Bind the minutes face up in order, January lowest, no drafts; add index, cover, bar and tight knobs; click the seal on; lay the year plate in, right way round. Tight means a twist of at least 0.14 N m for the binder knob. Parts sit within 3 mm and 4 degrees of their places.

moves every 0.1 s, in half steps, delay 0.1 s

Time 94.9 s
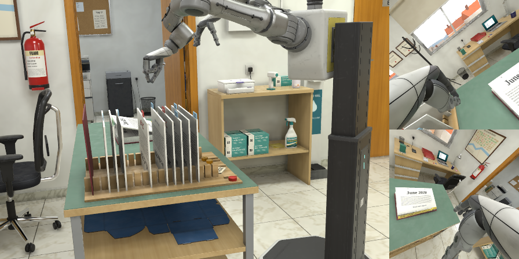C513 R513508765500600500419500558104t509490633i525612635m507613635r489613631e584466821 L451541696481598494594520526000t518456634i518443635m507452573r489456565e504466622

L457498599499500509500
L457498599499498509500
L457498599499498509500
L459500600499500509500e481512610
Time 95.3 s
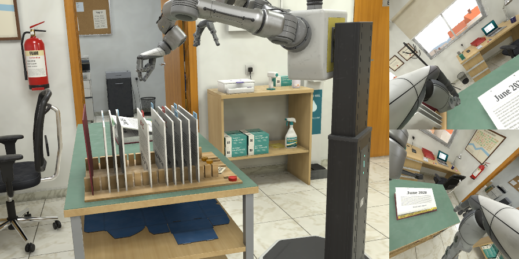C513 R513508765500600500419500558104t509490633i525612635m507613635r489613631e584466821 L440542718476597493593525527000t518456634i518442635m507453573r489456565e495469644

L458500597499500509500i500503499e489508613
L454504597499502509500
L450514592498502511500
L446532579499504512500
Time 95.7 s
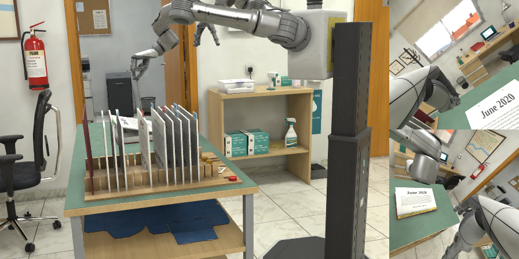C513 R513508765500600500419500558104t509490633i525612635m507613635r489613631e584466821 L429543739471595491592530527000t518456634i518443635m507453573r489456565e492472668

L442552564500508514500
L440570542500510514500
L443584519500512514500
L448590501500514514500
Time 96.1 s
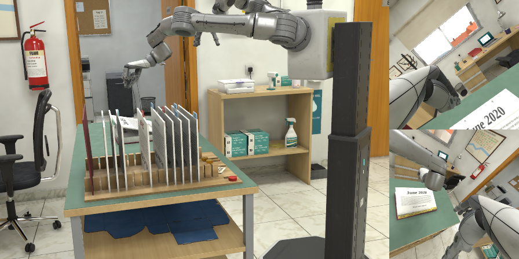C513 R513508765500600500419500558104t509490633i525612635m507613635r489613631e583466821 L416556752463593491590538522000t518456634i518443635m507453573r489456565e492483686

L452594489498514513500
L454596483498514513500
L457594481498514513500
L464578482499512512500t500497499
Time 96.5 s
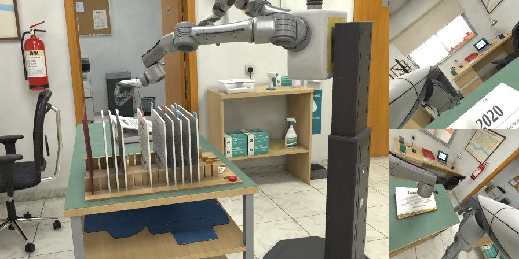C513 R513508765500600500419500558104t509490633i525612635m507613635r489613631e583466821 L405576751455589493588546513000t518456634i518443635m507453573r489456565e493498692

L473562486500510510500
L486544488e517542531
L498532492e517530536
L501514496
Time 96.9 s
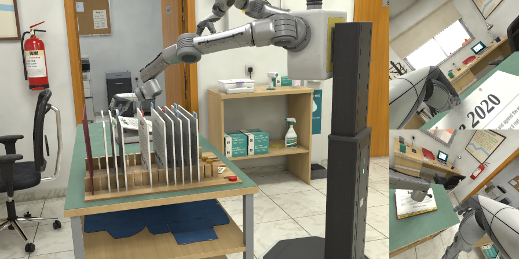C513 R513508765500600500419500558104t509490633i525612635m507613635r489613631e584466821 L399589749450587496586550508000t518456634i518443635m507453573r489456565e496510697

L499504494
Lt501494498i501506498m500500499r500499499
Lt500497499i500503499
hold
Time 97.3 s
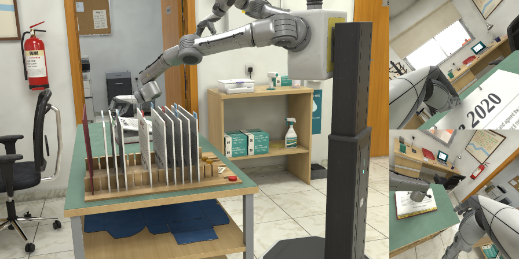C513 R513508765500600500419500558104t509490633i525612635m507613635r489613631e583466821 L398591749450587496586550508000t518455633i518443635m507453573r489455564e497512699

Lm500500501r500501501
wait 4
L506494499
hold
hold
hold
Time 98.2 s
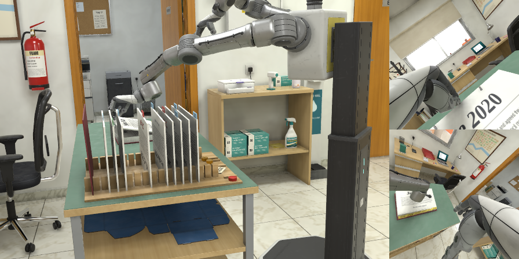C513 R513508765500600500419500558104t509490633i525612635m507613635r489613631e583466821 L398591749450587496586550508000t518456633i518443635m507453573r489456565e496511699

L512498501
L515498503
L506498502
L499498502
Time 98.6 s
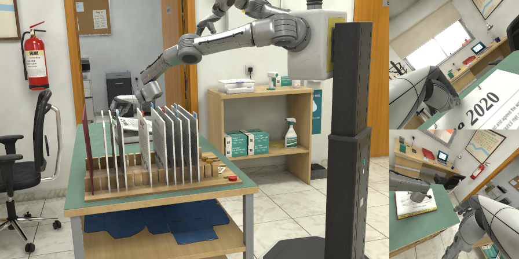C513 R513508765500600500419500558104t509490633i525612635m507613635r489613631e583466821 L399591749450586496586550508000t518456633i518443635m507453573r489456565e496511698

L502500497
L510498492
L509498494
L503502499
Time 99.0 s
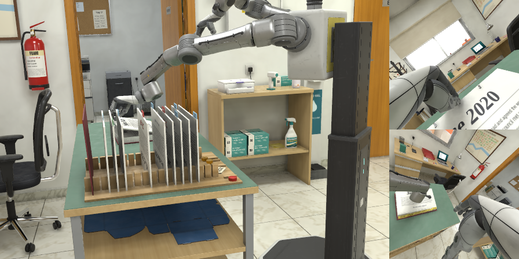C513 R513508765500600500419500558104t509490633i525612635m507613635r489613631e583466821 L399592748450586496586550508000t518456633i518443635m507453573r489456565e496511698

L503508502
L503516502t503486495i503514494m500500501
L503528499t505475488i505527486m500500499
L502530497t506471484i507533481m500500497r500499498
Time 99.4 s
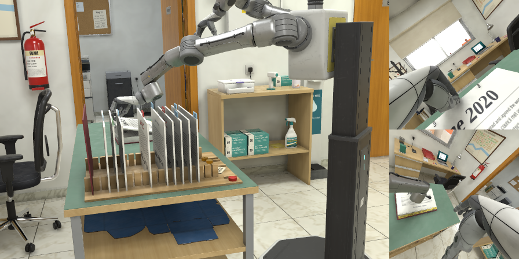C513 R514508765500600500419500558104t509490633i525612635m507613635r489613631e583466821 L400592749450586496586550508000t518452632i518442636m507453574r489456565e497513699

L499494497t505476486i505530483r500499497
L501436498t504483491i504521489m500500497
L507412497t502492496i503513495m500500497r500499497
L509420497t500501499i501503499m500500497r500499497
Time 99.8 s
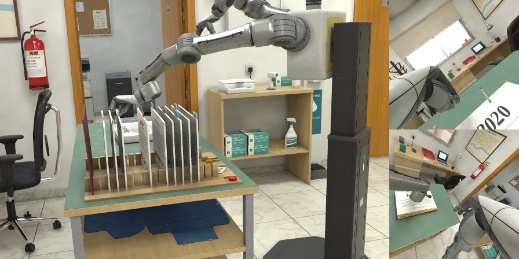C513 R512508765501600500419501558104t509490633i525612635m507613635r489613631e583466821 L399589749450586496586550508000t518452632i518443635m507452570r489455562e496510698

L508450498t499504500i500499501m500499497
L504482501t499508501i499495502m500501512r500503511
Lt499507501i500497502
Lt499506501i500499501
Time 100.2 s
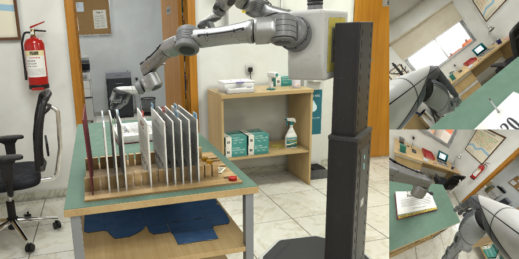C513 R513508765500600500419500558104t509490633i525612635m507613635r489613631e584466821 L400580748450586496586550508000t517458632i518439637m507454574r489456566e494502694

Li500503500m500499503
Lt500502501i500503499
Li500503499
Lt500498499i501509497m500500499r500500499
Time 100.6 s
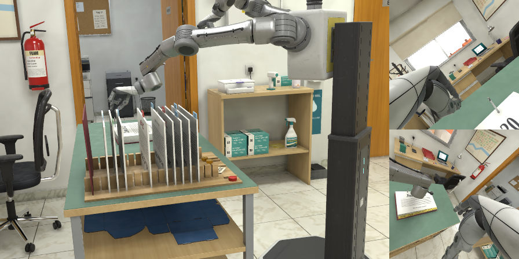C513 R513508765500600500419500558104t509490633i525612635m507613635r489613631e583466821 L399580748450587496586550508000t516463633i518441636m507453580r489457571e494502694

L503496499t503484494i503522491m500500497r500499497
Lt506472487i506532482m500500496r500500497
Li505526484r500500497
Lt503483493i503517491m500500497r500500497
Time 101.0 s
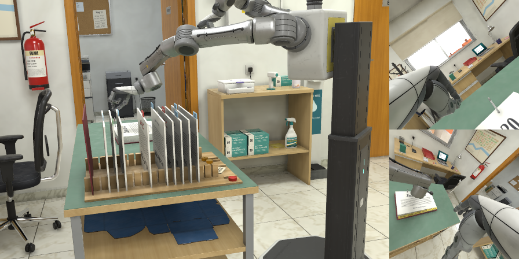C513 R513508765500600500419500558104t509490633i525612635m507613635r489613631e583466821 L399580748450587496586550508000t517460632i520450633m507453577r489456569e494502694

L509494497t502488495i502512494m500500497
L529486479499498497500t502493497i502505497m500500499r500500499
L551476460t500499500i500493501m500500503r500500503
L568466442501496496500t499505502i498485503m500500506r500500505
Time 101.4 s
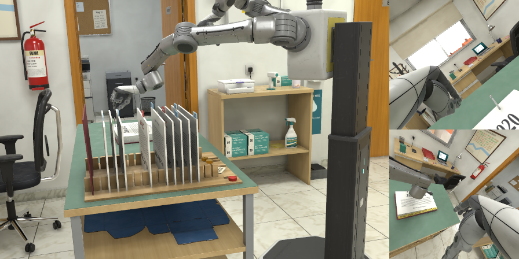C513 R513508765500600500419500558104t509490633i525612635m507613635r489613631e583466821 L403579745451587496587549508000t517460632i520448634m507453575r489456566e493499691

L579464433500494493500t499506502i499485503
L583464431500494493500i498491502
L584464434501494491500t500501501i499498500
L582464432500494490500
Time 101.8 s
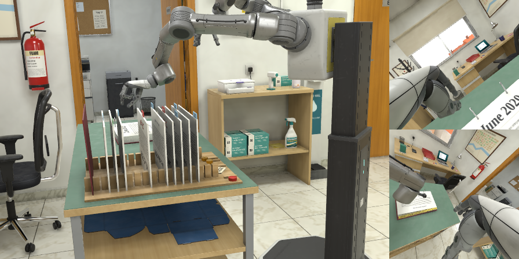C513 R513508765500600500419500558104t509490633i525612635m507613635r489613631e584466821 L420572731454589496588546512006t516465633i518434637m507453580r489456571e490485675

L582466432498494492500t500498500i500502499
L582466432500494493500t500498500
L582464432500494493500
L582464432498494492500
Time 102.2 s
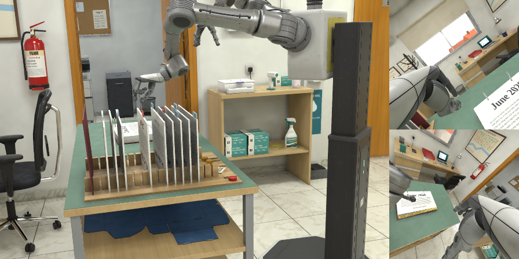C513 R513508765500600500419500558104t509490633i525612635m507613635r489613631e584466821 L437564717458591495589542515003t516463634i517436636m507453580r489456571e491475659

L583464431498492492500t500499500
L582464432498492492500
L580466431498494492500
L580466429501494491500e529474433
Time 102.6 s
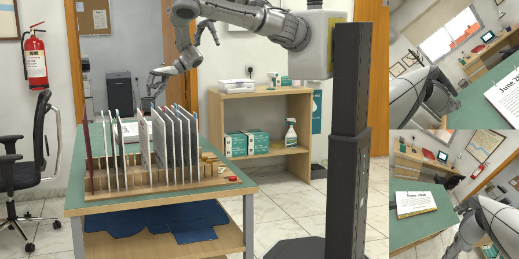C513 R513508765500600500419500558104t509490633i525612635m507613635r489613631e584466821 L454557702463593493591537519002t516463634i517436636m507453580r489456571e495467643

L576468424501494491500e534474424
L569470419500496490500e542482413
L564472413501496488500e554490399
L558476407502496487500e569498387
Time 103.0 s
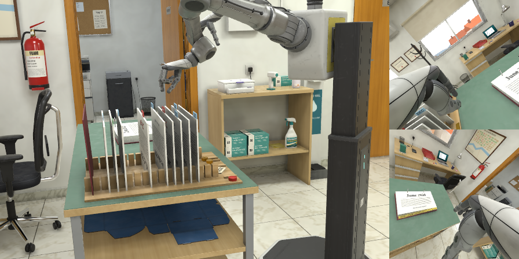C513 R513508765500600500419500558104t509490633i525612635m507613635r489613631e584466821 L470551685469595494592531522002t516462634i517436636m507453580r489456571e503462626

L552478402502498487500
L542480398502500487500
L536484397503500485500
L530486395503500485500
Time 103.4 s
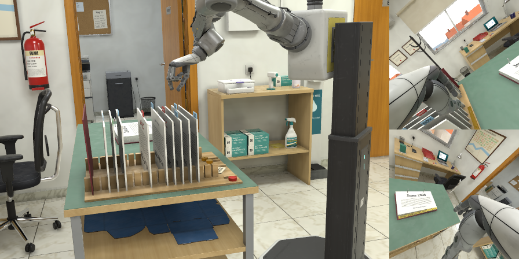C513 R513508765500600500419500558104t509490633i525612635m507613635r489613631e584466821 L480547664478598495595522524002t516462634i517436636m507453580r489456571e523465598

L524488393503500485500
L523490392503500485500e647554423
L521490394503500485500e636548445
L521492394503500485500e624532463
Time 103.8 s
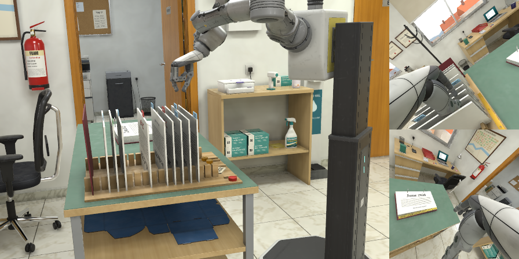C513 R513508765500600500419500558104t509490633i525612635m507613635r489613631e584467821 L486545641490599498597510524002t516462634i517436636m507453580r489456571e555476576

L521498394503502488500e611490483
L522514404502502489500e583454498
L520526417502500494500e551440510
L513528441e523448513
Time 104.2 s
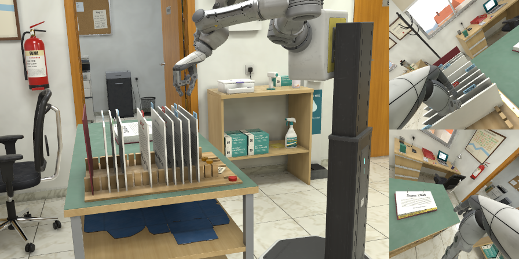C513 R513508765500600500419500558104t509490633i525612635m507613635r489613631e584467821 L490547619499600500597501523002t516462634i517436636m507453580r489456571e580475571

L510524463e504460512
L507514483500500500500
hold
hold
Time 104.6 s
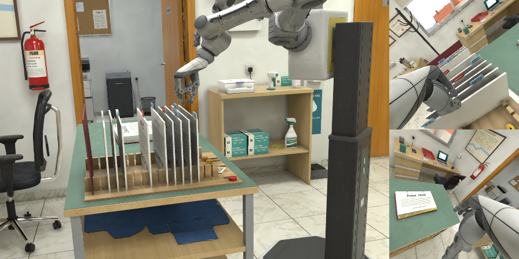C513 R513508765500600500419500558104t509490633i525612635m507613635r489613631e584467821 L491551612499600500597500523002t516462634i517436636m507453580r489456571e584467573

hold
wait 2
L501500503
L499502504
hold
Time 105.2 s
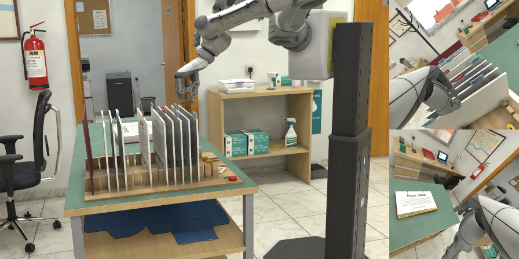C513 R513508765500600500419500558104t509490633i525612635m507613635r489613631e584467821 L491551612499600500597501523002t516462634i517436636m507453580r489456571e584467573

hold
hold
L502518501e475488505
L502540501498500499500e458480508
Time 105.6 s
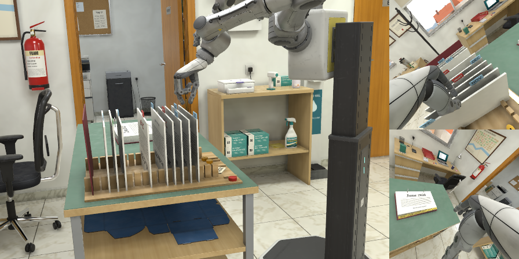C513 R513508765500600500419500558104t509490633i525612635m507613635r489613631e584467821 L491552612499600500597501523002t516462634i517436636m507453580r489456571e583467573

L502546501
L501538503500500500500
L502524501
L506512499
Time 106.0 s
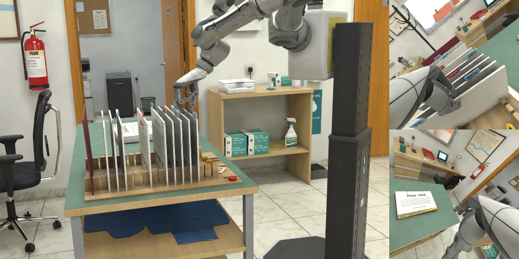C513 R513508765500600500419500558104t509490633i525612635m507613635r489613631e584467821 L490561613500600500597500523002t516462634i517436636m507453580r489456571e576465574

L506504499t501497501i500502501
L503502499i500502501
Lt501496500i500504500
Lt501494500i501506500
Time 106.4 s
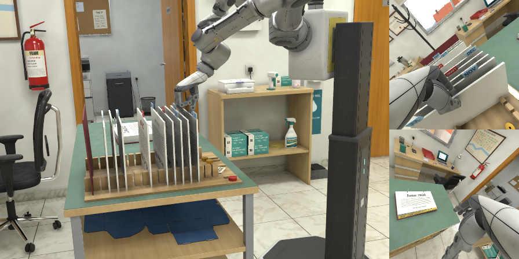C513 R513508765500600500419500558104t509490633i525612635m507613635r489613631e584467821 L491563612500600500597500523000t517460635i517438636m507453580r489456571e575465574

Lt500498499i500504499
Lt503486495i503515494m500500498r500500499
Lt503473487i505528486m500500496r500500497
Lt505464481i507535480
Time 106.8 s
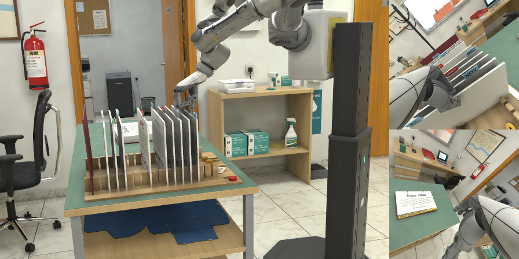C513 R513508765500600500419500558104t509490633i525612635m507613635r489613631e584467821 L491563612500600500597500523000t517458635i518441636m507453580r489456571e575465574

Lt504465482i506534480m500500497r500500497
L503490502t504466482m500500497r500500497
L503462502t504466482m500500497r500500497
L502430504t504466482m500500497r500499497e530486501
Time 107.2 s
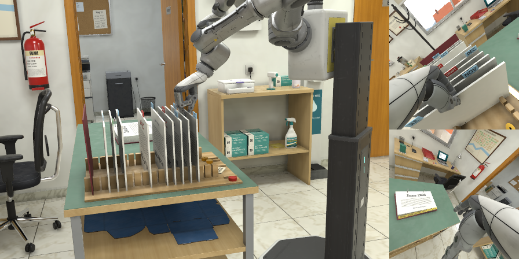C513 R513508765500600500419500558104t509490633i525612635m507613635r489613631e584467821 L490563613500600500597500523000t517457634i518442635m507453575r489456567e575465574

L500410522t504466482m500500497r500499497e523490501
L495412547t504466482m500500497r500499497e496494502
L484440581t504466482m500500497r500499497e445498506
L476474607t504466482m500500497e400504512
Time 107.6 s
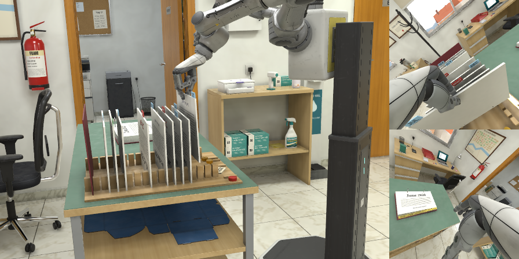C513 R514508765500600500419500558104t509490633i525612635m507613635r489613631e584466821 L490546617500600500597500523000t517456634i518442635m507453571r489455563e580463574

L472488616t504466482m500499498r500499498e379506522
L473488615t504466482m500499498r500499499e375508531
L477486615t504466482e371510543
L479486616t504466482
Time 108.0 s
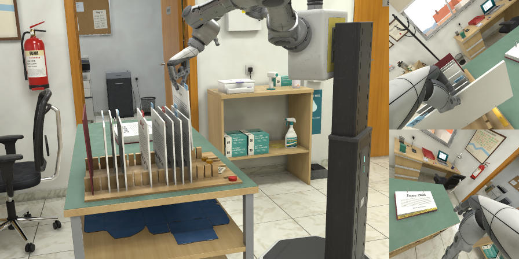C513 R513508765500600500419500558104t509490633i525612635m507613635r489613631e584467821 L483542641500600500597500523000t517456634i518442635m507452568r489454560e556464579

L481486617t504466482
L479488616t504467482
L475488616t504466482
L473488615t504467483
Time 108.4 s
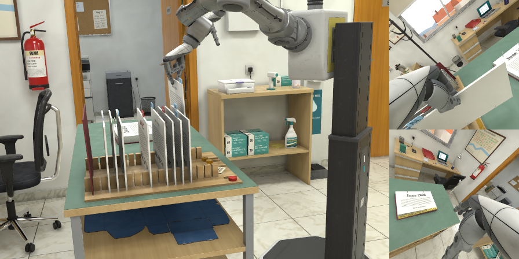C513 R513508765500600500419500558104t509490633i525612635m507613635r489613631e584466821 L478540666500600500597500524000t517456634i518442635m507452568r489454560e530466592

L470490612498500506500t504467483e403508603
L464492611497500515500t504466483e412506612
L453494606495498521500t504466483
L446498601494498527500t504467483
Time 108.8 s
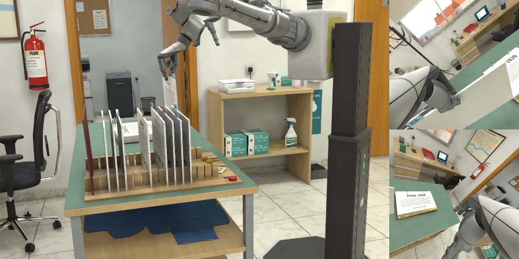C513 R513508765500600500419500558104t509490633i525612635m507613635r489613631e584466821 L470539690496600498597504524000t517456634i518442635m507452568r489454560e509467613

L442500596493498532500t504466482
L438500595492498533500t504466482
L438500595492498533500t504466482
L438500595491498535500t504467483
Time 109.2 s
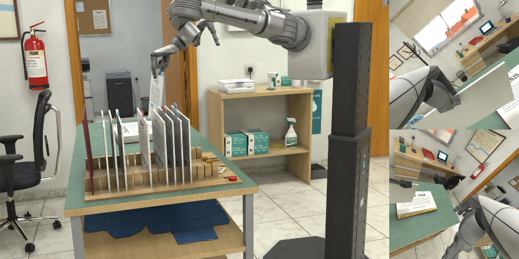C513 R513508765500600500419500558104t509490633i525612635m507613635r489613631e584466821 L455539712476597493594525525000t517456634i518442635m507452568r489454560e496471638

L439500594491498535500t504467483
L439502594491498535500t504467483
L439502594494500534500t504467483e498516624
L440502588492500533500t504467483e511500633
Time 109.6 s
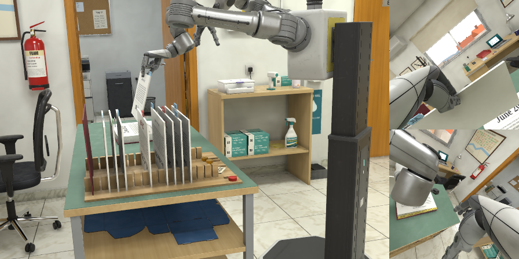C513 R513508765500600500419500558104t509490633i525612635m507613635r489613631e584466821 L440540733455588485585548524000t517456634i518442635m507452568r489454560e491477664

L446500579493500532500t504467483e521496630
L456500569494500527500t504467483i507535480e525504616
L465506551494500523500t504467483e524516596
L475514536495500521500t504467483e523526581
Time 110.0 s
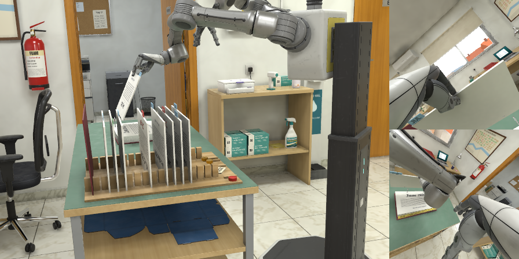C513 R513508765500600500419500558104t509490633i525612635m507613635r489613631e583466821 L427541750438576480573565522000t517456634i518442636m507452568r489454560e494476690

L486520517496500517500t504467483e518526558
L495520504498500511500t504468483e511524537
L499514497t503468483e508516524
L502510497t503468484e506510519
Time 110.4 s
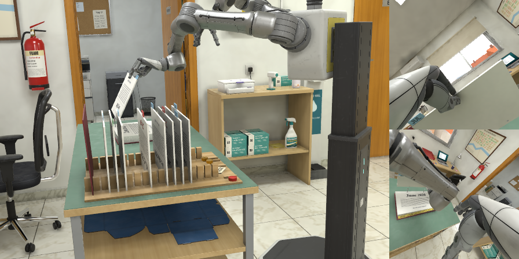C513 R513508765500600500419500558104t509490633i525612635m507613635r489613631e583466821 L423545756430568478565573520000t518456633i518441636m507452568r489454560e498480703

L502504497t503468484
L504500498499500502500t503469484
L504500498t503469484
Lt503469484
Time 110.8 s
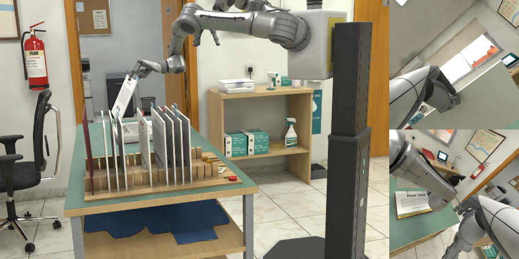C513 R513508765500600500419500558104t509490633i525612635m507613635r489613631e583466821 L423547756429567478564574520000t518455633i518441636m507452568r489454560e498480704

Lt503469484
L504496501t503469484
Lt503469484
Lt503469484i507536479
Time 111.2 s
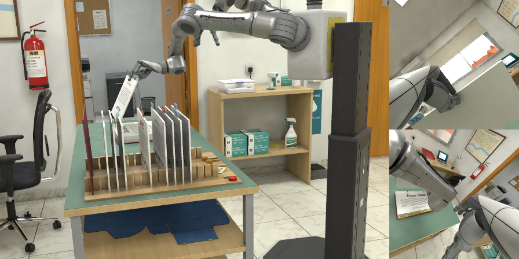C513 R513508765500600500419500558104t509490633i525612635m507613635r489613631e583466821 L423547755429567478564574520000t518455633i518441636m507452568r489454560e498480705

L503496499501500503500t503469484
Lt503469484
L501506496t503469484
L496524492498500506500t503469484
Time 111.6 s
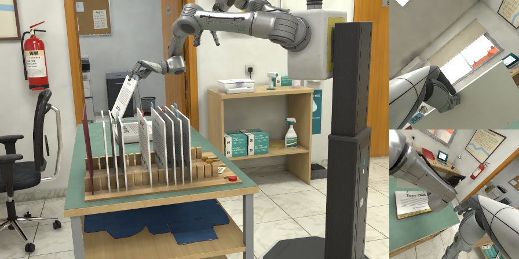C513 R513508765500600500419500558104t509490633i525612635m507613635r489613631e583466821 L423547756429567478564574520000t518455633i518441636m507452568r489454560e498481705

L508538496496500509500t503469485
L537542506498500511500t503469485e516536540
L558542515497500512500t503469485e527530552
L564540519495500514500t503469484
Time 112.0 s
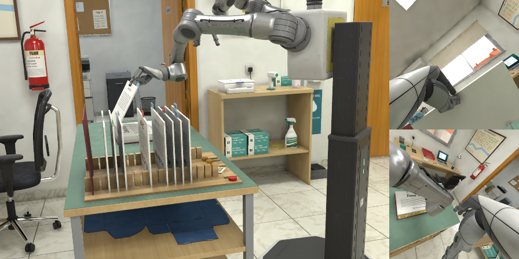C513 R513508765500600500419500558104t509490633i525612635m507613635r489613631e583466821 L425555755426563477560578519000t518456633i518441636m507452568r489454560e500486709

L563540518495500514500t503468484
L556542517495500514500t503468484e533546554
L550546515495500514500t503468484e539554556
L545550516495498514500t503468484
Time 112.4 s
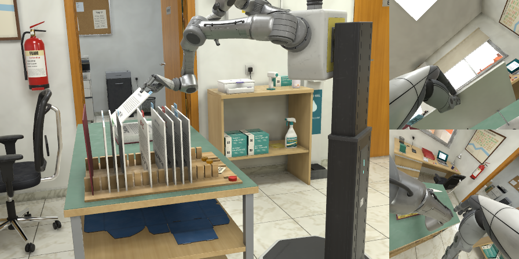C513 R513508765500600500419500558104t509490633i525612635m507613635r489613631e583466821 L437564759420555476552584516000t517456634i518442636m507452568r489454560e506494719

L540552515497498512500t503467483
L537556513497500512500t503467483
L530558509497500512500t504466483
L523558506498500511500t504466483
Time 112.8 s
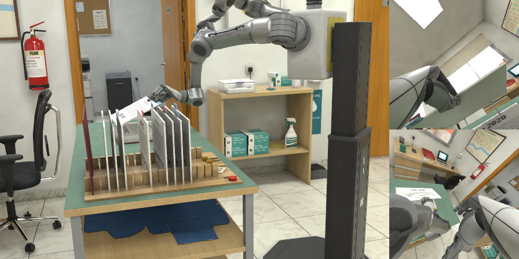C513 R513508765500600500419500558104t509490633i525612635m507613635r489613631e583466821 L444576762415546474544589514000t517457634i518443635m507452568r489454560e513508727

L514544505497502508500t504466483
L507520500t504465482
Lt504465482i507533481
L503496499t504465482
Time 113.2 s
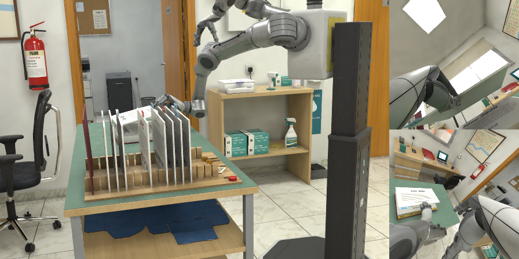C513 R513508765500600500419500558104t509490633i525612635m507613635r489613631e583466821 L446586763412540473538592512000t517458634i518443635m507452568r489454560e519521729

Lt504465482
Lt504464482
Lt504464482
Lt504464482
Lt504464482
Lt504464482
Lt504464482
L506500499t502479492i504519491
L508506498t500498499i500502499
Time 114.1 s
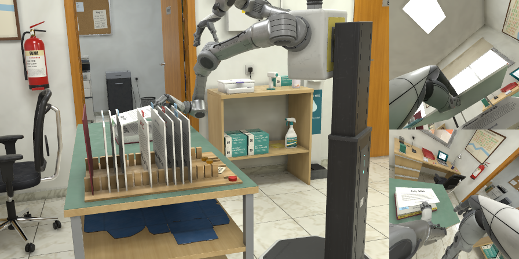C513 R513508765500600500419500558104t509490633i525612635m507613635r489613631e583466821 L446586763412540473538592512000t517458634i518443635m507452568r489454560e519521729

L508516498501500496500t500501500i500499500
L502528497502500489500
L499530497505500486500i500499500
L504520498506500485500t500499499i500499500
